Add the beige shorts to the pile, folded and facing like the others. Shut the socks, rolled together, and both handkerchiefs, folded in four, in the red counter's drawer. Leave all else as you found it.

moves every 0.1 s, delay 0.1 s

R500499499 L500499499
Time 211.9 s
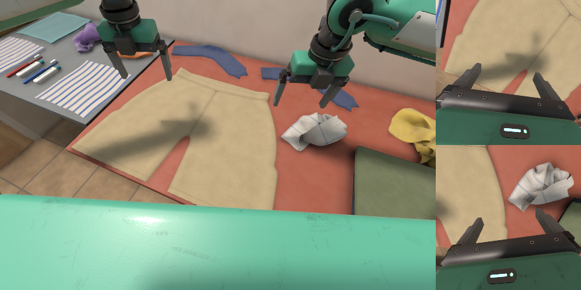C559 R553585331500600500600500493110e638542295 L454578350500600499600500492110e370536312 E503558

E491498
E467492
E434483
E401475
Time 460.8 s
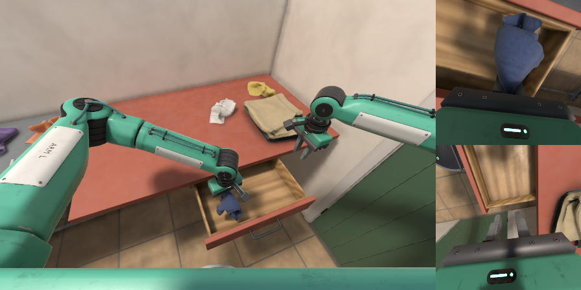C548 R574624347500600500467500594029e646565287 L506662325500600500409500458012e421572332 E500548

L506520505505501502500
L507522505504501502500
L507521505504501501500
L506517504504501501500
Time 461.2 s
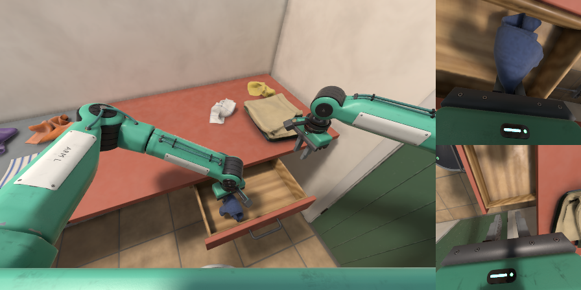C548 R574624347500600500467500594029e645565287 L509671327497600506409500459012e427577332 E500548

L503512503503501501500
L501505501
L500501500
hold
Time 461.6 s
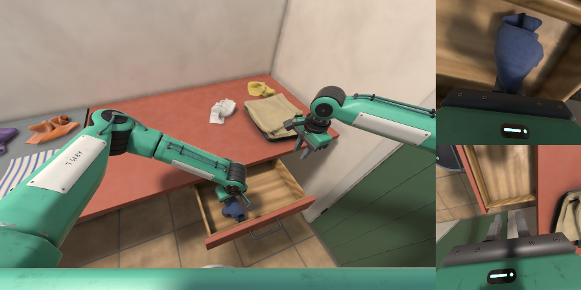C548 R574624347500600500467500594029e645565287 L511677328496599510408500460012e431580332 E500548

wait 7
L498501499
L497503498
L495504497
L494505497
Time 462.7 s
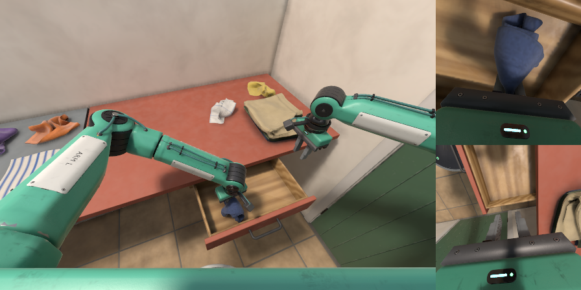C548 R574624347500600500467500594029e645565287 L511678328496599510408500460012e431581332 E500548

L492506497
L490506496
L489504495
L488503495
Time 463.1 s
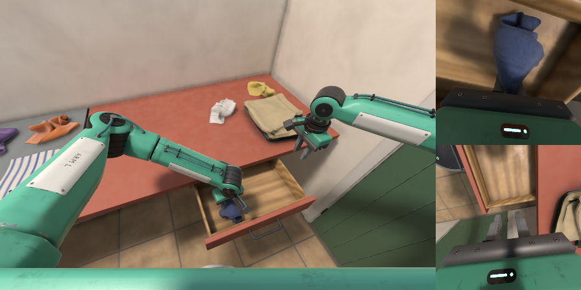C548 R574624347500600500467500594029e645565287 L508680327496599510408500460012e428582331 E500548

L487502495
L487502495
L487502495
L486502495
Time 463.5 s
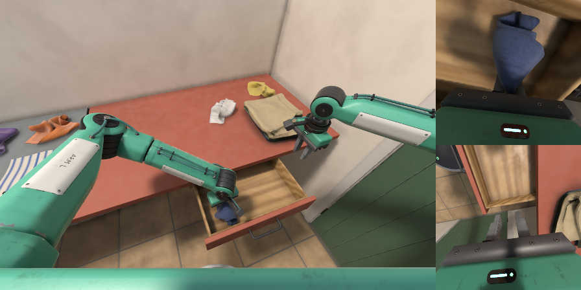C548 R574624347500600500467500594029e645565287 L503681326496599510408500461012e424582330 E500548

L487503495
L487503496
L488503496
L490503496e496499499
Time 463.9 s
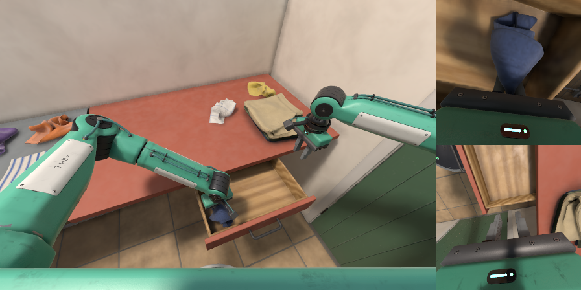C548 R574624347500600500467500594029e645565287 L497683324496599510408500460012e419583330 E500548

L493503497
L495501499
L497501499
L498501499
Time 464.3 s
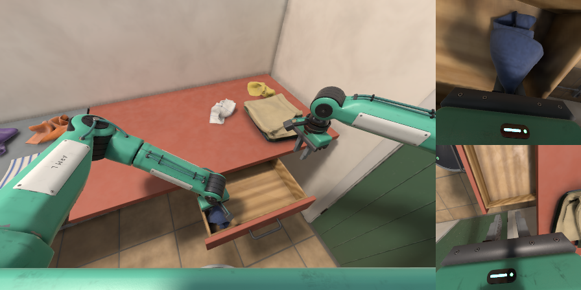C548 R574624347500600500467500594029e645566287 L495684323496599510408500460012e417582329 E500548

hold
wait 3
L499501499500500500510
L499501499500500500504
L499501499500500500510
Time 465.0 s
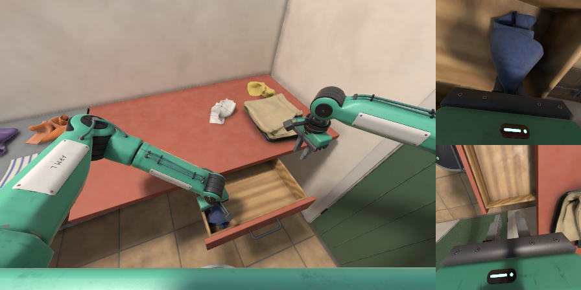C548 R574624347500600500467500594029e645566287 L494684323496599510408500460012e417582329 E500548

L500500500
L501499500500500500510
hold
L501499500500500500505
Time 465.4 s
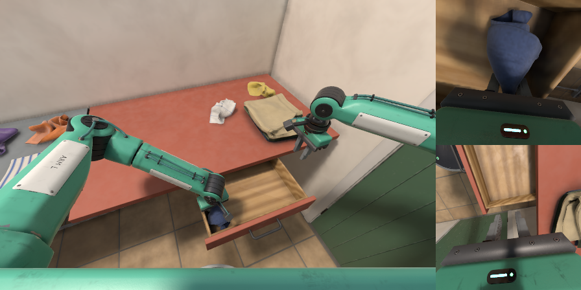C548 R574624347500600500467500594029e646566287 L494684323496599509408500460028e417583329 E500548

hold
L500500500501500500506
L500500500
L501499499500500500497
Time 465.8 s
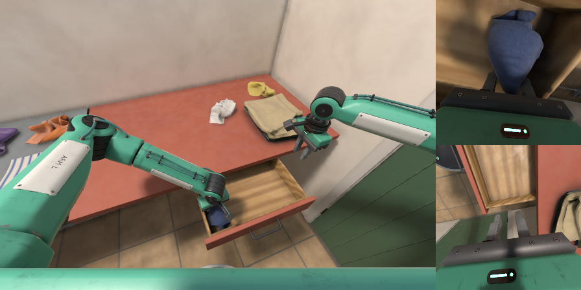C548 R574624347500600500467500594029e646566287 L495684323496599510408500460039e418583329 E500548

hold
L500499500
L498499503
L497498507
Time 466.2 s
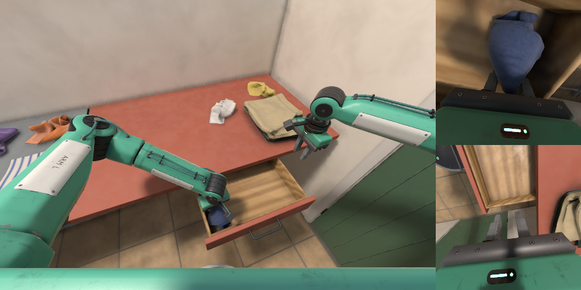C548 R574624347500600500467500594029e646566287 L495684324496599510408500460036e418583329 E500548

L496497510
L495494511
L495490510500500500503
L496485508
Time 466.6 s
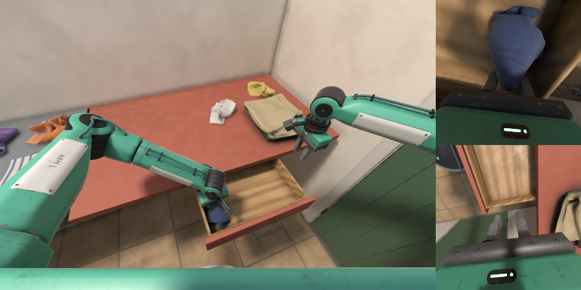C548 R574624347500600500467500594029e646566287 L494683328496599510408500460036e417581329 E500548

L497480505
L498476504
L499475501
L499476500
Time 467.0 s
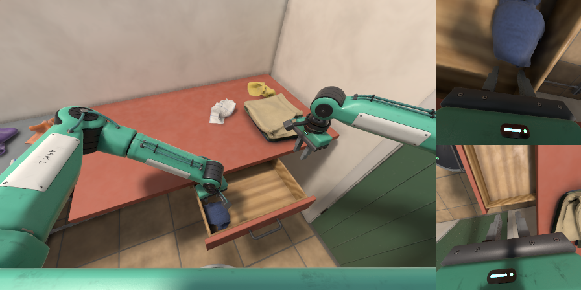C548 R574624347500600500467500594029e646566287 L493675331496599510408500460039e414576330 E500548

L500478499e498484502
L500477499
L500477498
L499478498
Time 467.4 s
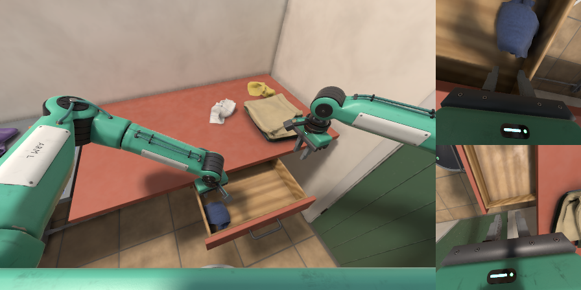C548 R574624347500600500467500594029e646566287 L493665331496599510408500460039e413569331 E500548

L499480498
L500483498
L500488498
L500491499
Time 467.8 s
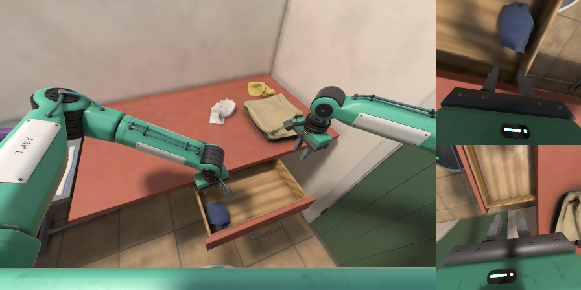C548 R574624347500600500467500594029e646566287 L494657330496599510408500460039e411564331 E500548

L499495499
hold
hold
hold
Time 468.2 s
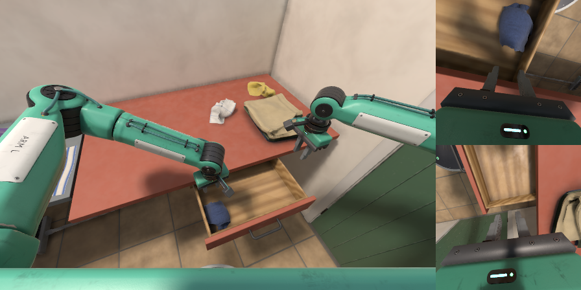C548 R574624347500600500467500594029e646566287 L494654330496599510408500460039e411563331 E500548

L497494499500499500500
L493487499499497500503
L489481500499496499500
L485476501498495499500
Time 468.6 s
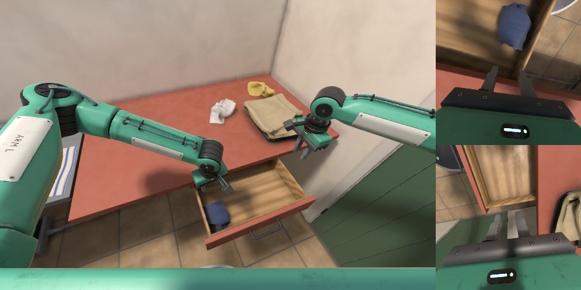C548 R574624347500600500467500594029e645566287 L492651330496600509410500457042e409561330 E500548

L481473502498493499500e478483492
L479472502497491498503e476481490
L477475503497489498500e473486488
L476478504498487498500
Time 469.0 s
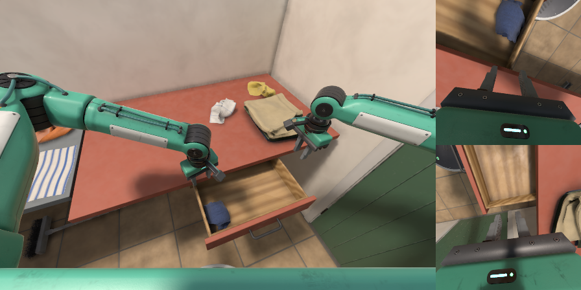C548 R574624347500600500467500594029e646566287 L484639332498600505415500447045e400554327 E500548

L475482504498486498500
L474482505499486498500
L474483505499486498500
L475484505498486498503
